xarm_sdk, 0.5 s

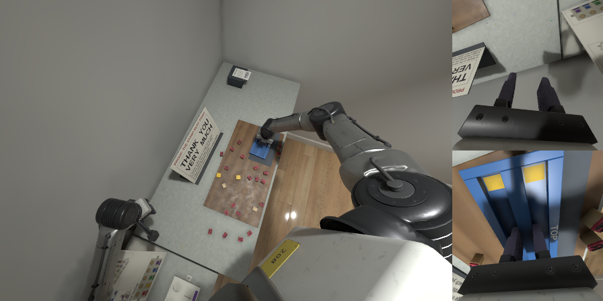R 383 -478 31, -1 0 -100, -90 -43 1, 21. L 399 190 298, 0 0 -100, 0 100 0, 40. Base. Head -40 69. Camera 203 -36 966, 28 -23 -93, -64 -77 0
right.set_servo_cartesian([383.5, -477.6, 31.0, 179.7, 0.2, -64.4])
right.set_gripper_position(189)
left.set_servo_cartesian([399.4, 190.0, 297.6, 179.9, 0.0, -179.9])
left.set_gripper_position(364)
base.move(0.0, 0.0, 0.0)
head.move(-39.8, 68.7)

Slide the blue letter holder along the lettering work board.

right.set_servo_cartesian([384.2, -478.2, 31.0, 179.7, 0.2, -64.3])
right.set_gripper_position(361)
left.set_servo_cartesian([399.7, 189.8, 297.6, 180.0, 0.0, -180.0])
base.move(0.0, 0.1, 0.0)
